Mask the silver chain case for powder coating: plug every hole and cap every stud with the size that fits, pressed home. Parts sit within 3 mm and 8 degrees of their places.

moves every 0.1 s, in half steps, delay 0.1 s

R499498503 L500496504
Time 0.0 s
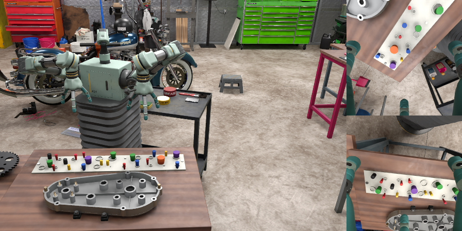C525 R378660634500600500594500467142t500418647i571541647m429541647e313615657 L473650592500600500406500533142t500582647i571459647m429459647e508592654

B500500502
B501501508
B502502516
L499498503 B504502525
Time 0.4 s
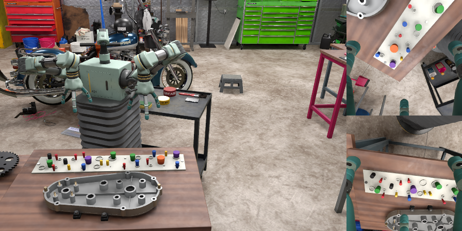C525 R379660633500600500595500468142t500418647i571541647m429541647e313615656 L474649593500600500405500532142t500582647i571459647m429459647e509592655

B505503532
R499498503 B506504540
B506505547
B507506555
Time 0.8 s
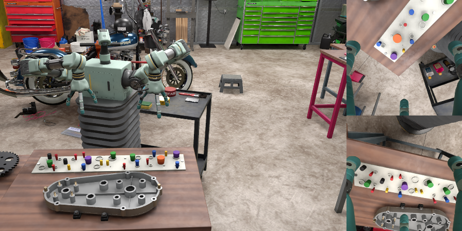C525 R389660629500600501598500478142t500418647i571541647m429541647e321615646 L488650598500600500402500522142t500582647i571459647m429459647e515592662

B508507561
B509507567
B510507572
B510508576
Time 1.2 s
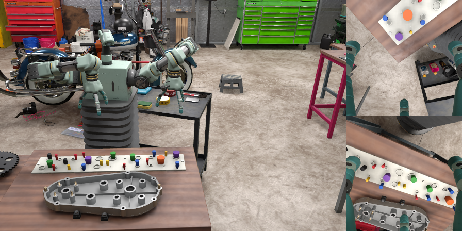C525 R409660624500600500600500496142t500418647i571541647m429541647e337615629 L511650612500600500400500504142t500582647i571459647m429459647e526592678

B511509579
B511509583
B511509585
B511510587
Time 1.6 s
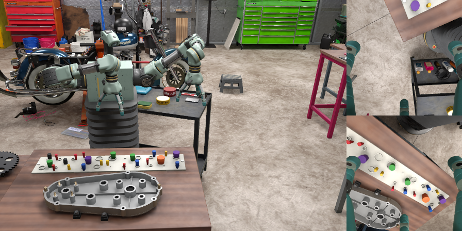C525 R434660622500600501598500519142t500418647i571541647m429541647e363615612 L537650634500600500402500481142t500582647i571459647m429459647e536592702

B512510587
B512510587
B511509586
B511509584
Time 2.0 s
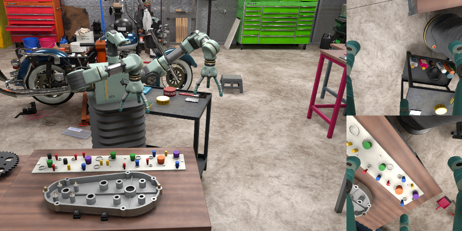C525 R462660628500600500590500543142t500418647i571541647m429541647e395615599 L558650665500600500410500457142t500582647i571459647m429459647e540592731

B511509582
B511508578
B510508574
B509507569
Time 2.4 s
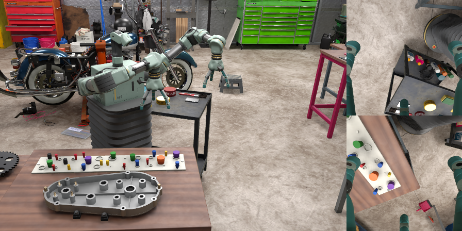C525 R485660639500600500578500563142t500418647i571541647m429541647e428615595 L570650698500600500422500437142t500582647i571459647m429459647e538592758

B508507564
B508506558
B507506551
B506505544
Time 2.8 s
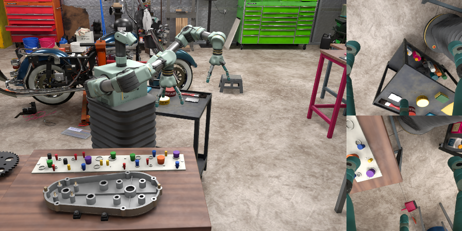C525 R501660651500600500565500576142t500418647i571541647m429541647e453615598 L574650724500600500435500424142t500582647i571459647m429459647e531592778

B505504536
B504502529
B503502521
B501501512
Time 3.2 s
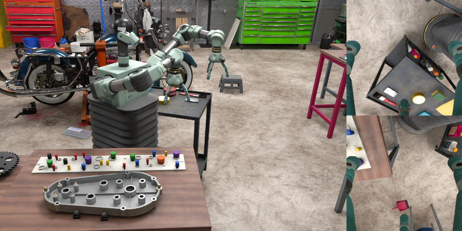C525 R509660659499600500557500582142t500418647i571541647m429541647e468615602 L575650739500600500443500418142t500582647i571459647m429459647e525592789

hold
hold
hold
hold
